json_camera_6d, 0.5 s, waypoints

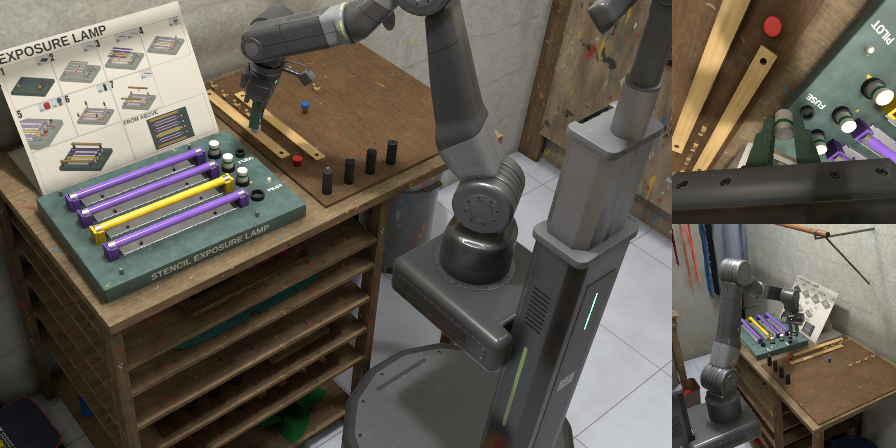R -169 -221 1807, -22 71 67, -20 63 -75, 19. Base. Camera 1135, 5 -76 -65
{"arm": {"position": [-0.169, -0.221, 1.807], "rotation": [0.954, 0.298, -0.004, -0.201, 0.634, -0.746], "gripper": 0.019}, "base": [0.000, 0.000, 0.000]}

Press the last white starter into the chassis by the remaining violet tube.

{"arm": {"position": [-0.157, -0.141, 1.715], "rotation": [0.975, 0.151, 0.163, 0.025, 0.655, -0.756], "gripper": 0.000}, "base": [0.000, 0.000, 0.000]}
